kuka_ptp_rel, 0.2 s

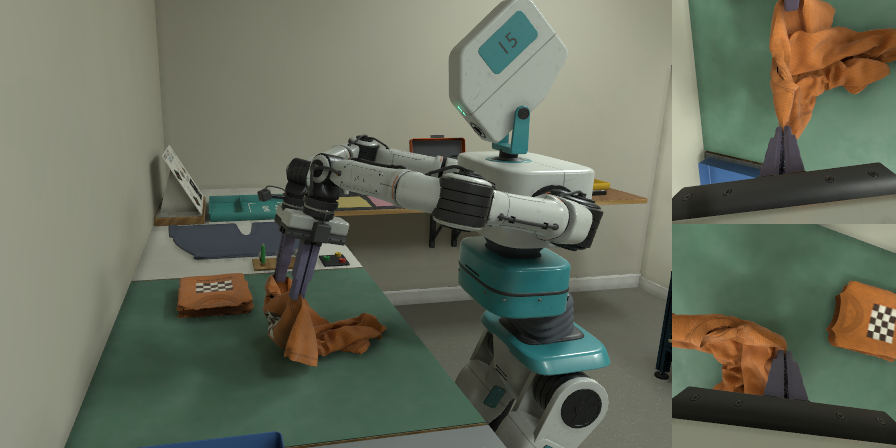R joints 103 22 -101 77 -87 79 -135, 588 -104 951, 22 1 -98, 18 -98 3, 3. L joints 105 27 -96 85 91 -85 -18, 568 124 993, 25 2 -97, -94 -23 -25, 3. Torso joints 331. Base. Camera 677 1196 1416, -17 -95 -25, -99 17 1

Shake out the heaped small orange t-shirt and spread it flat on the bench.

R: PTP_REL {A1 3.58, A2 2.43, A3 1.19, A4 4.61, A5 0.56, A6 2.02, A7 -1.19}
R: GRIP(0.0)
L: PTP_REL {A1 2.72, A2 1.41, A3 1.64, A4 2.72, A5 0.77, A6 -1.98, A7 -0.10}
L: GRIP(5.2)
SET_torso({t1 -0.9})
